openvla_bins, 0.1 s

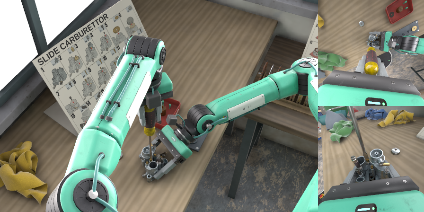R -25 179 1207, -74 67 4, -54 -63 55, 75. L -23 31 1027, 4 71 70, 92 -29 25, 31. Base. Camera 1053, -1 -65 -76

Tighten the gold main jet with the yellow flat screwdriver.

128 128 128 128 128 128 151 128 128 128 128 128 128 0 128 128 128
